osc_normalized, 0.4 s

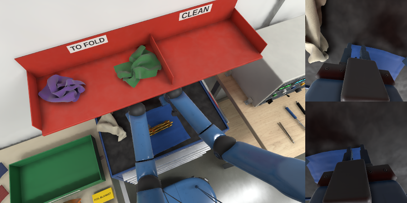R 651 -65 38, 27 1 -96, 6 -100 0, 26. L 632 128 39, 28 4 -96, 16 -99 0, 28. Base. Camera 238 157 991, 42 -14 -90, -37 -93 -2

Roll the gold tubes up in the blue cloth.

[0.013, -0.005, -0.048, 0.000, 0.001, -0.014, 0.46, 0.015, -0.005, -0.046, 0.000, 0.000, 0.000, 0.40, 0.000, 0.000, 0.000]
